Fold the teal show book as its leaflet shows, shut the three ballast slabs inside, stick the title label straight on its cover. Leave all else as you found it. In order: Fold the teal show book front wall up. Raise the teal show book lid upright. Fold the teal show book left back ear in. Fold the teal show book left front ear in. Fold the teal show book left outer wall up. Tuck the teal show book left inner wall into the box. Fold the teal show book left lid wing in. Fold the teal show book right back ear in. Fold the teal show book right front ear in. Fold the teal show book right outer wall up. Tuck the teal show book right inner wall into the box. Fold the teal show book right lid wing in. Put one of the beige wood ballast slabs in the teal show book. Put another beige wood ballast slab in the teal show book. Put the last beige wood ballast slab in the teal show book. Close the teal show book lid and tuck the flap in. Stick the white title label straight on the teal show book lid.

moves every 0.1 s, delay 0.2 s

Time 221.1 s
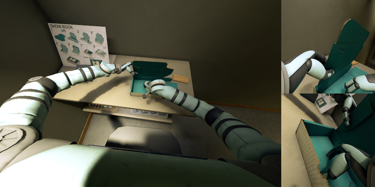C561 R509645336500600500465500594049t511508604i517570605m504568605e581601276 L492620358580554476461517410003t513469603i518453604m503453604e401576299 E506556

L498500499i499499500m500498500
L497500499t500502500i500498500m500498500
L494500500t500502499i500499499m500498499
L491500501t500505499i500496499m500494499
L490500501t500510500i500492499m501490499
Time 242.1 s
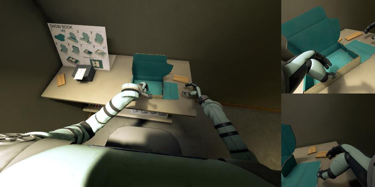C561 R574637335429551548550488586050t513508605i518571605m503570605e601607221 L507626322534594498490502400022t512478605i517443606m503443605e432617264 E506556

R499498499
R499498499 L499499499
R498497499 L497499498
hold
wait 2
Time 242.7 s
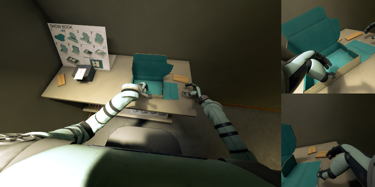C561 R574637335429552548550488586050t513508605i518571605m503570605e601608221 L506626322534594498490502400022t512478605i517443606m503443605e431617264 E506556

R499501499 L499512499t500499500i500501500m500501500
R499503499 L498525500
R499503499 L498526499
R498503499 L498521499t500496500i500504500m500503500
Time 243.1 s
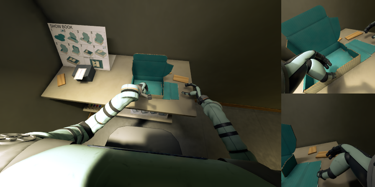C561 R574637335429552548550487586050t513508605i518571605m503570605e601608221 L506629322534594498491502400022t512478605i517443606m503444605e430617263 E506556

R498504499 L499511499t500494500i500506500m500505500
R499504499 Li500506500m500505500
R499503499 Lt500495500i500507500m500505500
R499504499 Lt500495500i500507500m500505500
